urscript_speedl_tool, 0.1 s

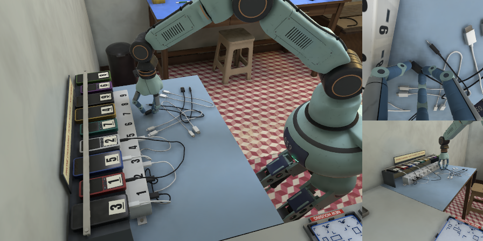R -108 644 795, 4 100 0, 99 -4 12, 19, tips 0 -35 147, 8 3 147, -8 3 147. Base. Camera 672, 0 66 75, 100 0 0

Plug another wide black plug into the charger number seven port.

speedl(in_tool([0.004, 0.015, -0.037, 0.68, 0.03, 0.02]), a=5)
rq_move(228)
set_thumb([0.000, 0.000, 0.000])
set_index([0.000, 0.000, 0.000])
set_middle([0.000, 0.000, 0.000])
set_base([0.000, 0.000, 0.00])
